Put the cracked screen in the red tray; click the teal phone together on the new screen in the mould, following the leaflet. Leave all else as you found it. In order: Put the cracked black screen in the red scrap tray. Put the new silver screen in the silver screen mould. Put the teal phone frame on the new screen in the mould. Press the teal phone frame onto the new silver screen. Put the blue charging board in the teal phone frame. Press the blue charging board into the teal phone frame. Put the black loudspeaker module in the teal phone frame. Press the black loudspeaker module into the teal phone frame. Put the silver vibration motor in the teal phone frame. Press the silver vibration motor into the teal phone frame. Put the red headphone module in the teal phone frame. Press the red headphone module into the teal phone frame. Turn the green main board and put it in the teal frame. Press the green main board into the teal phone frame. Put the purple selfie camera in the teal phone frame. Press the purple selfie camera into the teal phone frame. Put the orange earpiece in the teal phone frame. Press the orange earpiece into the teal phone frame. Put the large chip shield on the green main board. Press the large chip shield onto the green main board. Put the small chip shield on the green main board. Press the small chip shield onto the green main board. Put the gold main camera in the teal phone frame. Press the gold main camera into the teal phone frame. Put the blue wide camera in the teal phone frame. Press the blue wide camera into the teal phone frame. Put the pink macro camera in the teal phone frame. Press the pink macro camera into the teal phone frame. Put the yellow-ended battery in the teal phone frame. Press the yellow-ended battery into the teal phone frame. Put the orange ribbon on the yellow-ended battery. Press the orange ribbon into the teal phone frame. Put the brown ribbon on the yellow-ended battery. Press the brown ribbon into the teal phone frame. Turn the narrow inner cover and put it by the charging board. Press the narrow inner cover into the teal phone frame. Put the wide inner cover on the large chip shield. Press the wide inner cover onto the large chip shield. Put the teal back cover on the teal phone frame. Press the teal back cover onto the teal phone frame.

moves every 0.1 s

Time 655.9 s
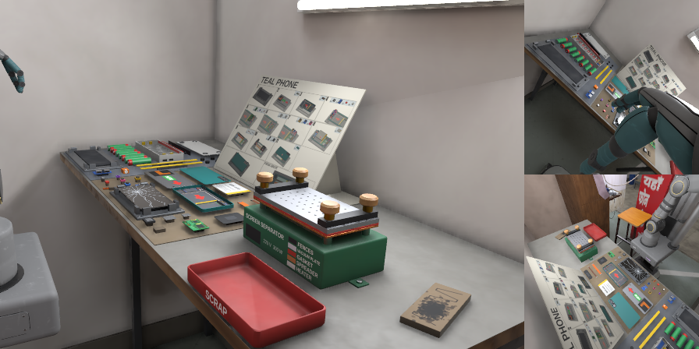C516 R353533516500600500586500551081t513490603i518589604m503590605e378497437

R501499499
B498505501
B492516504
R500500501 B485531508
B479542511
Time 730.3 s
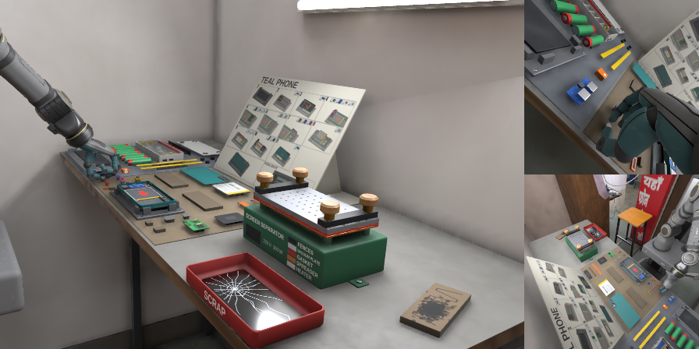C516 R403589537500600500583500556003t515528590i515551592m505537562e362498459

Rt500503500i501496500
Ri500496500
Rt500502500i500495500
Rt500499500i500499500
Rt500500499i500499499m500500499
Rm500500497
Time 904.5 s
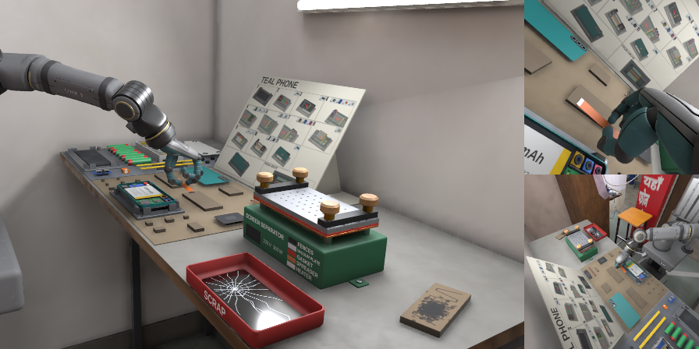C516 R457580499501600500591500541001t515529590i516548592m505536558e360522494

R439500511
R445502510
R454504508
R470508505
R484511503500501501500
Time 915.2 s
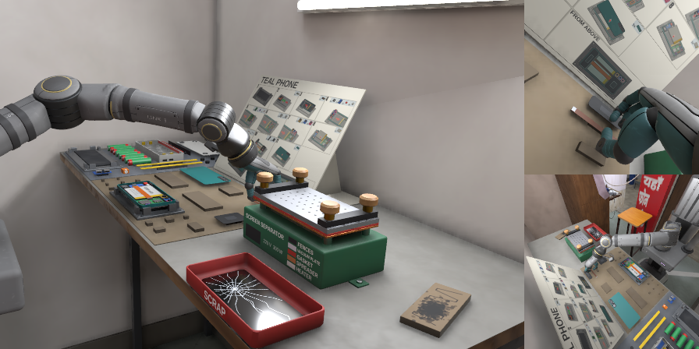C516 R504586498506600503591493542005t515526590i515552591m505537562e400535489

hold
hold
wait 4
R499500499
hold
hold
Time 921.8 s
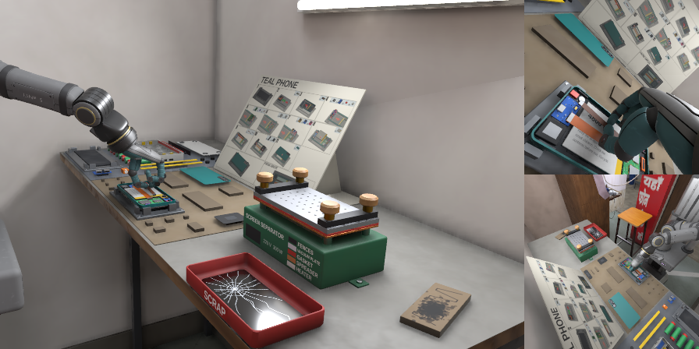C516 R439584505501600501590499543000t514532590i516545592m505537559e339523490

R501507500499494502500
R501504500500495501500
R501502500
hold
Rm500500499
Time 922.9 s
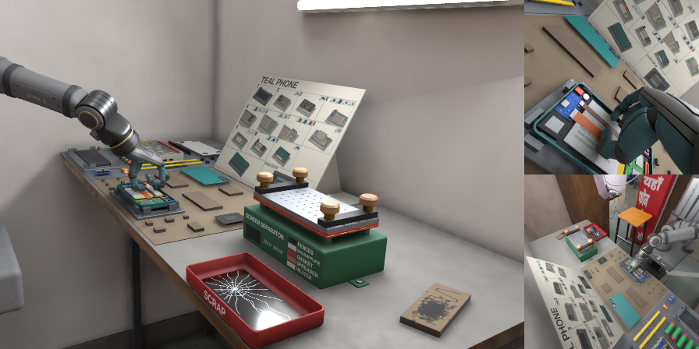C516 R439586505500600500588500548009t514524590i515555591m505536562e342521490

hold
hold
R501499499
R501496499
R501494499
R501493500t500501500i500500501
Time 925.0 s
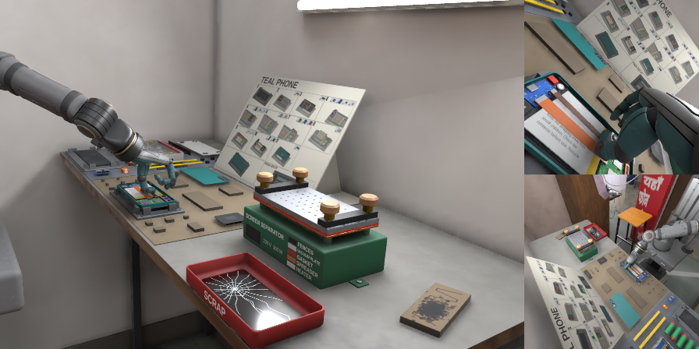C516 R447584500513599508583485554010t514523591i514556592m505536562e347517488

R502506498
R502503500
hold
R502501501
R501497501
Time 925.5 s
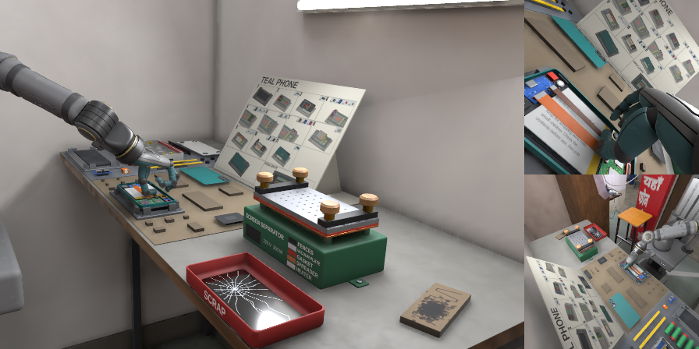C516 R447585499513599508583485553009t515524590i514556592m505536562e348517488

R499494503t500499500
R494494510
R489495517
R488497519
R490499516
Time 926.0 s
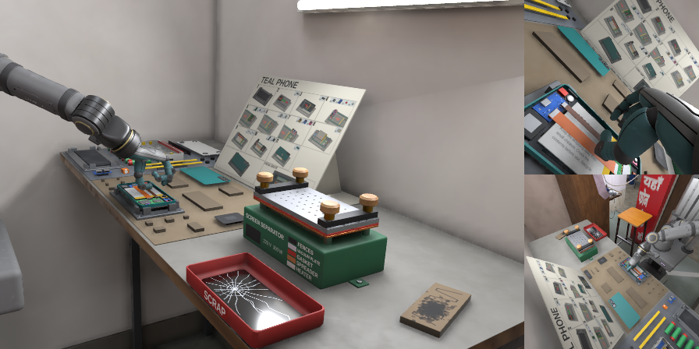C516 R444583505513599508583485553010t514523590i514556592m505536562e343518488

R495500510
R498500505
hold
hold
hold
R500505498501499499500
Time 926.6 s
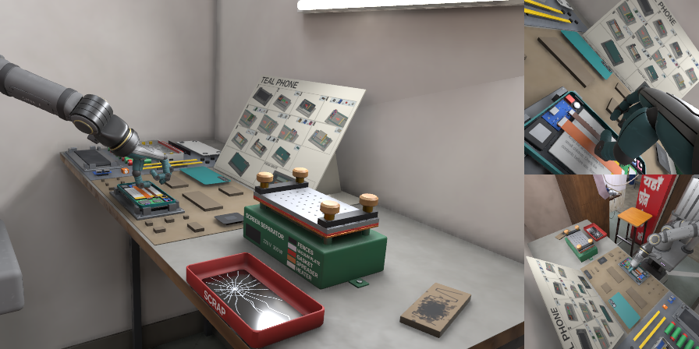C516 R442583507513599508583485553010t514523590i514556592m505536562e341519487

R500509498
R500511498
R500509499500500500500
R500508499t500500501
R501508499
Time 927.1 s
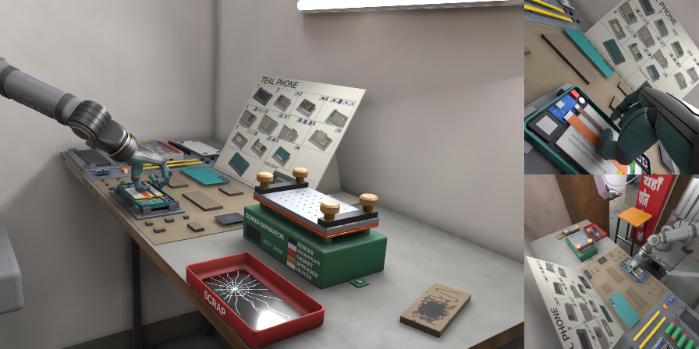C516 R442585506514599509583484554009t514525588i514556592m505536562e342519488

hold
Rt500498503
Rt500498504
R501506500i500498500
R502501500
R502496500t500497505
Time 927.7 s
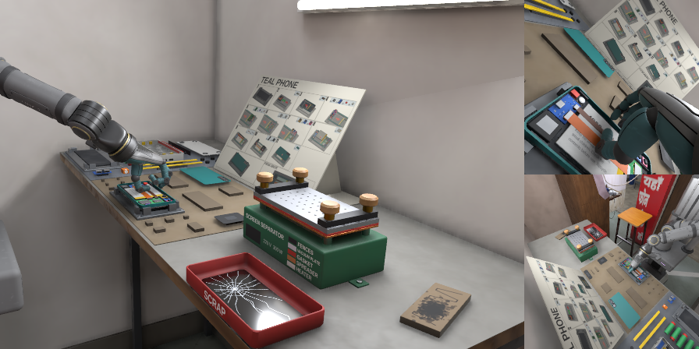C516 R442585506513599509583484554009t514525589i514556592m505536562e342519488

R503492500
R502491500t500497503
R502492500
Rt500501498i500501500
hold
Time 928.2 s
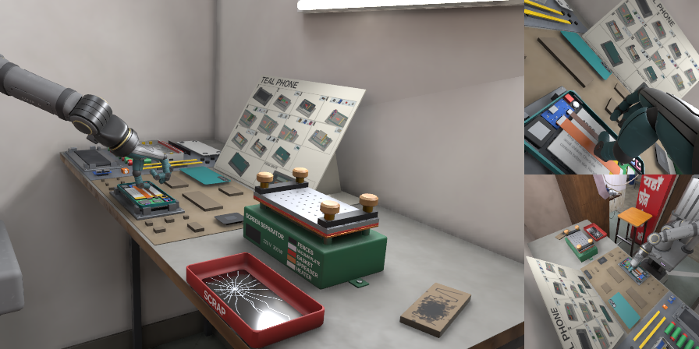C516 R443583506513599509583484554011t515522593i514555592m505536562e341518487

Rt500501498
hold
R501499500t500497499i500503500
R506495499
R513491498499500501500t499497500
R531492496499500502500
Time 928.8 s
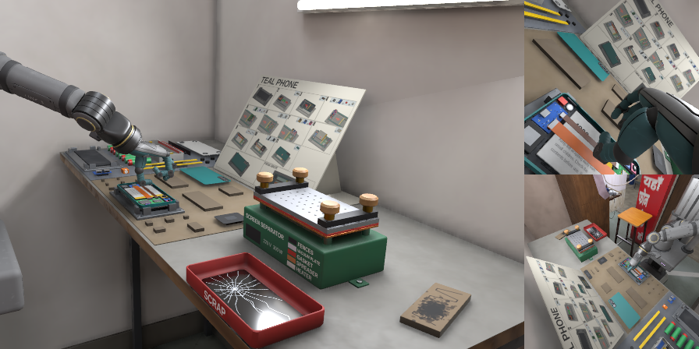C516 R445580506513599508583485554015t514520591i514558592m505536562e343518487

R548495495498500503500
R563498493498500504500e566501512
R568499493498500504500e571509511
R570500493498500504500e572516508
R571500493498500504500e571521502
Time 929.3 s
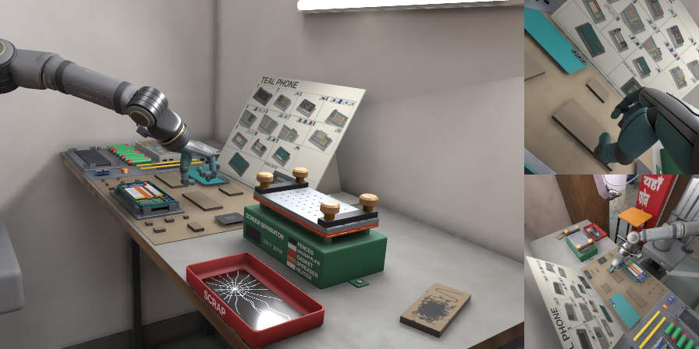C516 R468580505508600505583491555015t514520591i514559592m505536562e368519492

R571500493498500504500e571525496
R571501493498501503500e570529490
R570501493498500503500e570533482
R568502494498500503500
R558507494498500503500
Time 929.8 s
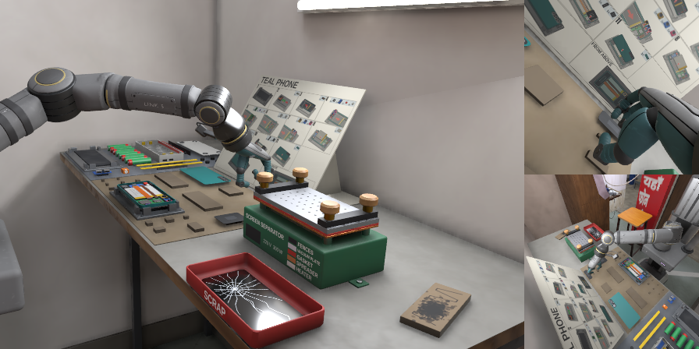C516 R500580503501600501584498555015t514520591i514559592m505536562e398532488

R546514495
R529519497500500501500
R516520499
R506514500
R502507500500500500500
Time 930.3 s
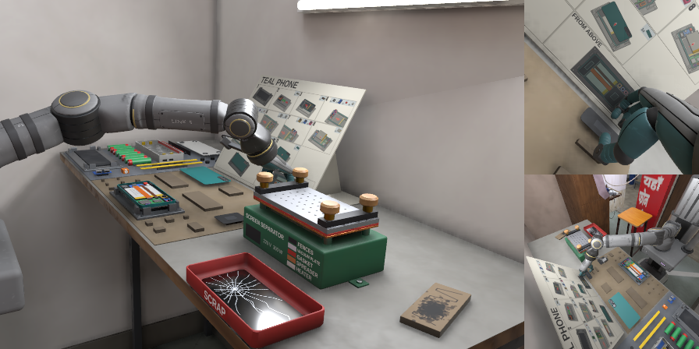C516 R510586502500600500584500555015t514520591i514559592m505536562e412541480

hold
R500500500
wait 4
R499499500
hold
hold
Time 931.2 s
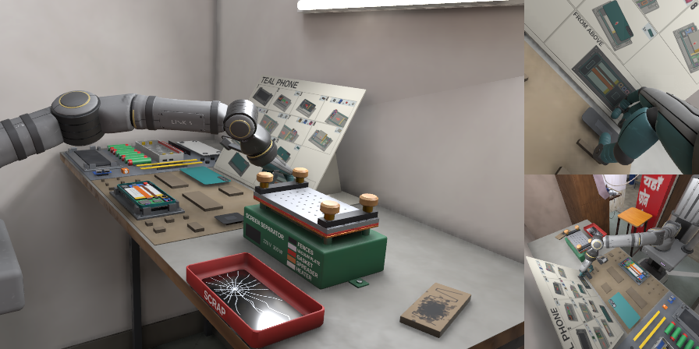C516 R510587502500600500584501555015t514520591i514559592m505536562e412541480

hold
R500503499
R500506499
R500509499
R501508499500500499500i499501500
R501506499
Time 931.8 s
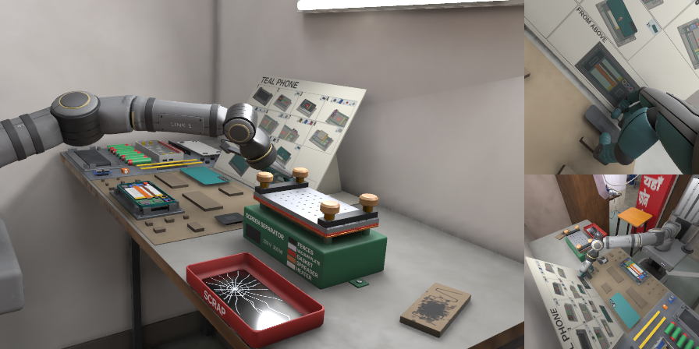C516 R510589502500600500584500555015t514520591i514559592m505536562e412542481

hold
hold
Rt500503500i500497500
R500500500t501505500i501495500
Ri501495500
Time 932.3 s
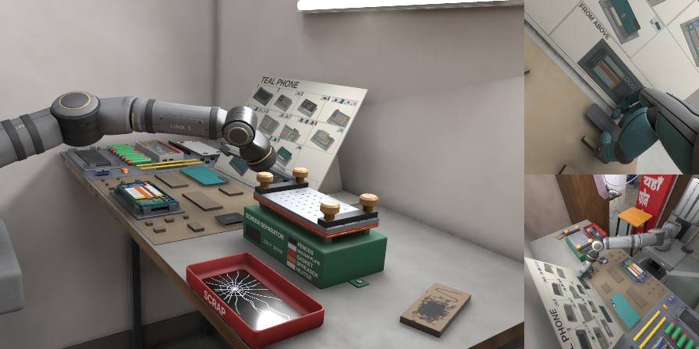C516 R510590502501600500584500555012t514522591i514557592m505536562e412542481

Ri501495500
Rt500499499i500498499
Rm500500498
Rt500501499i500498499
Rm500500497
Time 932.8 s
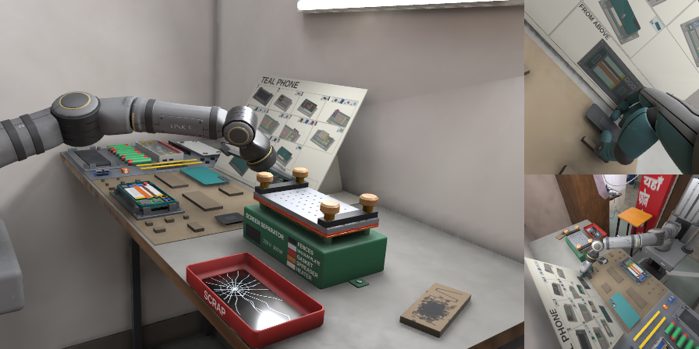C516 R510590502500600500584500555010t514522590i515554591m505536561e412542481

hold
Rm500500498
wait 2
R500492500
R499483500
R496475500501503500500
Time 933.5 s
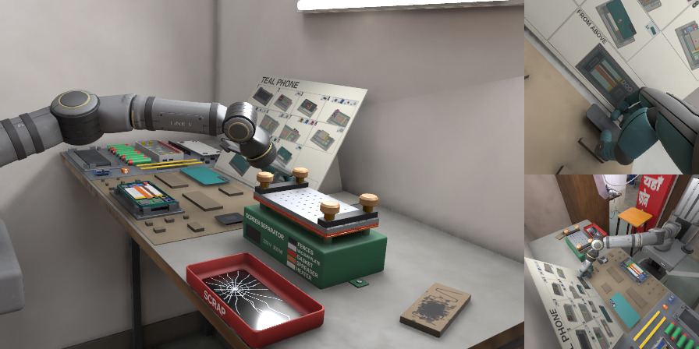C516 R510587502500600500584500554010t514523590i515555592m506536558e412541481

R490474501501506500500
R479479503500512500500e474485523
R469485506500517500500e461486533
R461492507500521500500e452489538
R459496507500523500500
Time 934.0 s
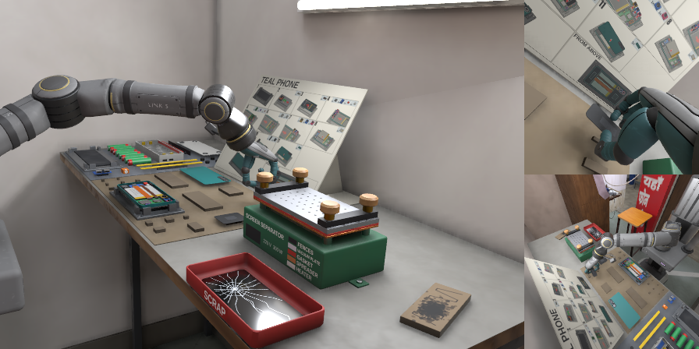C516 R499580504500600501593499536010t514523590i515555592m506536558e400535489

R458498507500523500500
R458499507499524500500
R458499507499524501500
R458500507499524501500e455514522
R458500507500523501500e457518519
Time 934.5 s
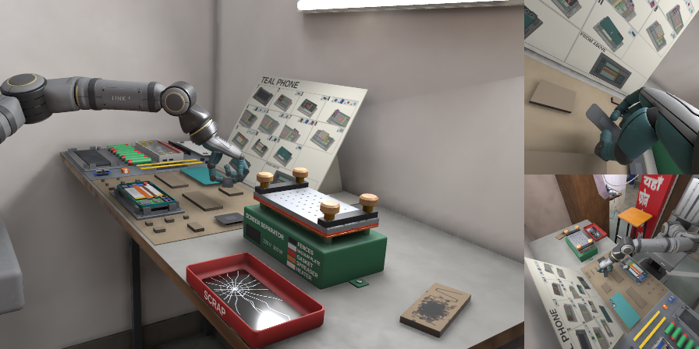C516 R481579506500600500600500502010t514523590i515555592m506536558e379536500

R458500508500523500500
R458500507500523500500
R459500507499524500500
R459500507499524501500
R459500507499524501500
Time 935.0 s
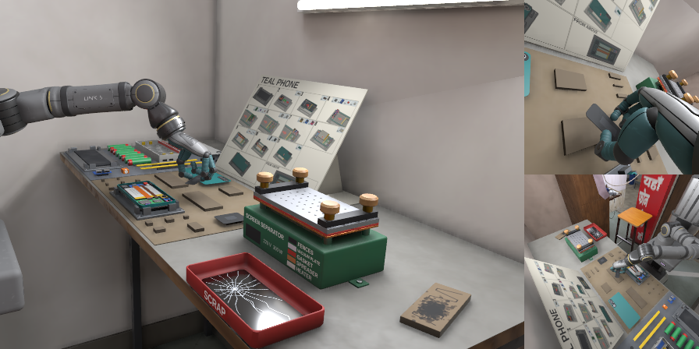C516 R463579509501600500595499468010t514523590i515555592m506536558e361544505

R458500508500524501500
R459500507500524501500
R459500507500523501500e477519501
R459501507499523501500
R459501507499523501500
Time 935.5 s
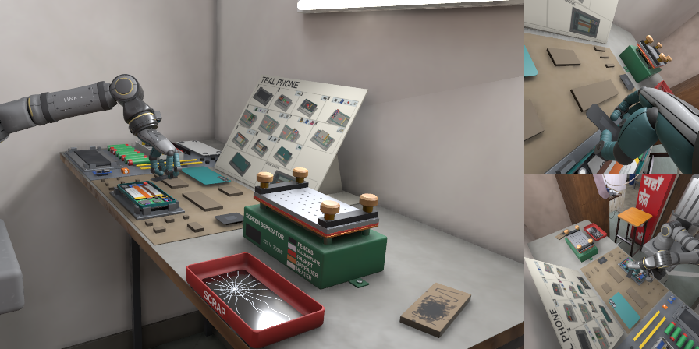C516 R445579511501600500578500438010t514523590i515555592m506536558e350552505

R459501507500524501500
R460502507500523501500
R463504507500521501500
R473509505499516501500
R484512502
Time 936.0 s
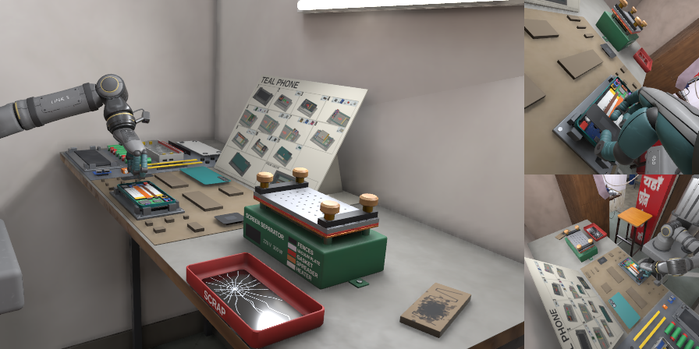C516 R430581514501600500558500418010t514523590i515555592m506536558e343556504

R493511501500504501500
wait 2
R501500499500500500500
hold
R501500499
R502502500
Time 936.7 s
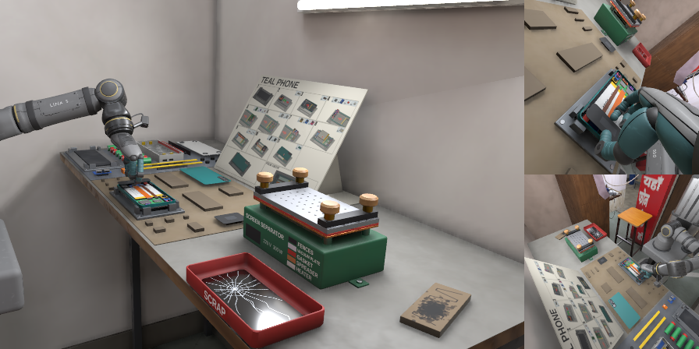C516 R428583514500600500554500416010t514523590i515555592m506536558e342557504

R502504500500501500500
R502504500t500501500i500499500
Rt500499500i500501500
Rt500498500i500502500
Rt500497500i500503500
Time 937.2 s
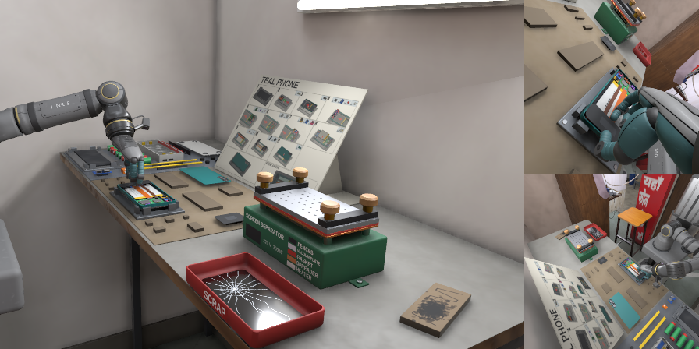C516 R429585514500600500554500416011t514522591i514555592m506536558e343558504

Rt500497500i500503500
Rt499497500i499504500m500500501
Rm500500502
Rm500500503
Rt500499500
R501499499m500500502
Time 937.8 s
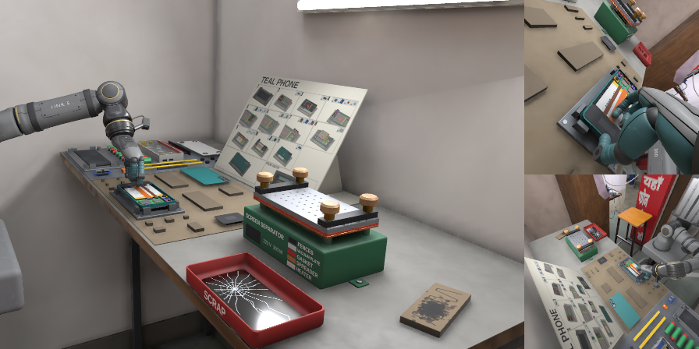C516 R429585514500600500554500416018t513518591i514560592m505536561e343558504

R501496499e503501501
R501493498e503501501
hold
R501497499500499501500
hold
